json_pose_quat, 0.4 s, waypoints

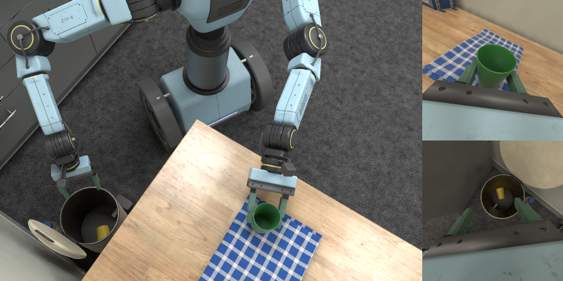R 278 -617 520, 41 -8 -91, -19 -98 0, 92. L 666 -224 818, 72 -60 -34, -64 -77 1, 60. Camera 732 -460 1737, -31 23 -92, 48 87 5
{"right": {"position": [0.278, -0.617, 0.520], "rotation": [0.023, 0.972, -0.094, 0.215], "gripper": 0.092}, "left": {"position": [0.666, -0.224, 0.818], "rotation": [0.198, 0.771, -0.275, 0.539], "gripper": 0.060}}

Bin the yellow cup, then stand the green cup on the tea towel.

{"right": {"position": [0.278, -0.617, 0.519], "rotation": [0.022, 0.972, -0.094, 0.214]}, "left": {"position": [0.666, -0.224, 0.819], "gripper": 0.094}}
